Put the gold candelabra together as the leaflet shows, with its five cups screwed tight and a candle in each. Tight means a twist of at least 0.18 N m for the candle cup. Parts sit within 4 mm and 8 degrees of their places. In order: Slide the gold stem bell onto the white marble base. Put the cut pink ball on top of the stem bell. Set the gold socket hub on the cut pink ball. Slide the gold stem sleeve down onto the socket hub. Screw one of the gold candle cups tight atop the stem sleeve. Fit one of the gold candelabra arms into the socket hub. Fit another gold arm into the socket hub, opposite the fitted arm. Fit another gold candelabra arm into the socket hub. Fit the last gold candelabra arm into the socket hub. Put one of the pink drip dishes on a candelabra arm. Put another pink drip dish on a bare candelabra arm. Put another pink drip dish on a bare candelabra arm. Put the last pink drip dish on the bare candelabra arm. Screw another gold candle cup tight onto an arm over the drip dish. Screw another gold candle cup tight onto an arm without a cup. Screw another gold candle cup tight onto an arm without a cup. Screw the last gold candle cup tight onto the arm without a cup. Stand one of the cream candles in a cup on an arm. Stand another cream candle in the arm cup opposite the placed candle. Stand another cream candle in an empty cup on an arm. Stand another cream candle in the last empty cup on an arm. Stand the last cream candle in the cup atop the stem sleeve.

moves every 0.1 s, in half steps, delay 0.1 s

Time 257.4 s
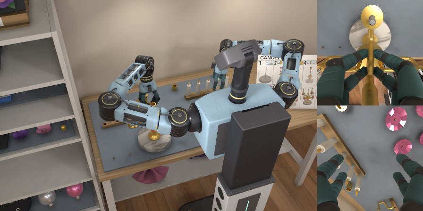C543 R568776592490600501488500401088t519448631i519552632m481551631r481448632e646714569 L478769541508597476595500531005t518511630i519490630m481490630r481511630e442717485

L503512498
L502512499
L500512497
L500512497
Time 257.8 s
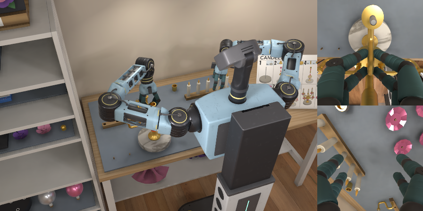C543 R568776592490600501488500401088t519448631i519552632m481551631r481448632e646714569 L478771541508597476595500531005t518511630i519490630m481490630r481511630e442718485

L502512499
L502512499
L502512499
L502512499
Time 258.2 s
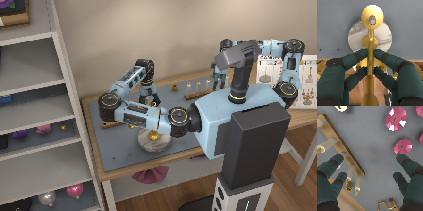C543 R568776592490600501488500401088t519448631i519552632m481551631r481448632e646714569 L478773541508597476595500531005t518511630i519490630m481490630r481511630e442719485

L502512499
L502512499
L502510499
L502508499
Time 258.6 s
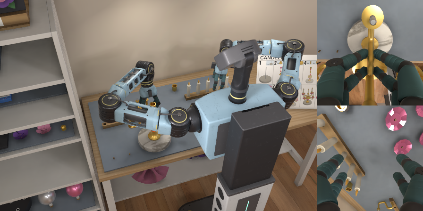C543 R568776592490600501488500401088t519448631i519552632m481551631r481448632e646714569 L478776541508597476595500531005t518512630i519490630m481490630r481511630e442720485

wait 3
Lt500490496i500516492m500517492r500483492
Lt500497499i500506498m500506498r500494498
Lt500501500i500499500m500499500r500501500
L502496499t500503500i500497500m500497500r500503500
L501484502t500505500i500495500m500495500r500505500
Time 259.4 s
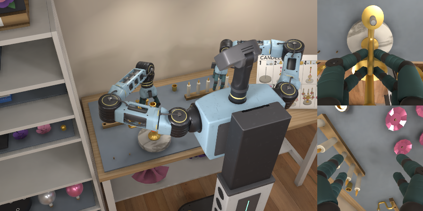C543 R568776592490600501488500401088t519448631i519552632m481551631r481448632e646714569 L478777541508597476595500531007t518513630i519489631m481489631r481512631e442720485

L499468506t500509501i500490500m500490500r500508500
L497448512t500506501m500492500
L493438520i500494500
L485442539m500498500
